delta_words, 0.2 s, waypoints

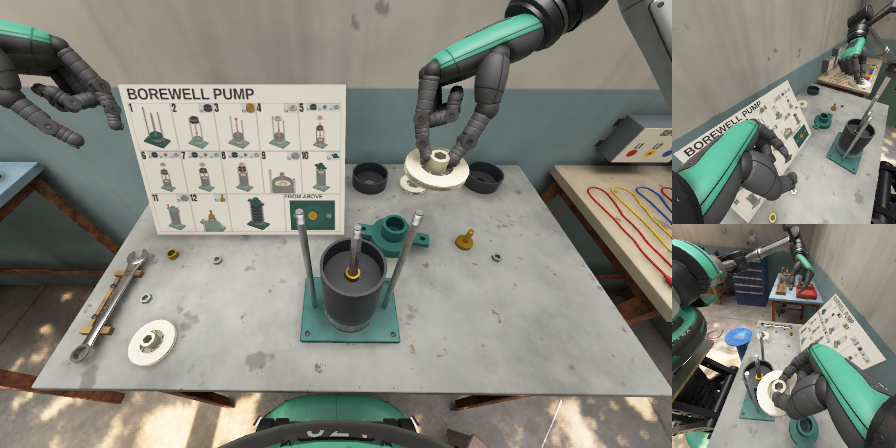R 119 176 249, -12 85 -50, -97 1 25, 6, tips 15 32 124, 16 61 126, 7 45 63, -10 42 56, -22 42 51. L -287 164 280, 44 84 -32, -58 -1 -82, 16, tips 15 -25 124, 16 -69 126, 6 -43 74, -10 -40 66, -22 -40 59. Base. Head 0 45. Camera 473, 0 78 63, 100 0 0

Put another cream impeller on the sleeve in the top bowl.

R left 54 up 18 near 9 tipnear 1 ccw 4 close 6t502522492i504478491m500500500r500499501l501499500 L right 0 tipaway 0t500500500i500500500m500500500r500500500l500500500 B500500500 E500500
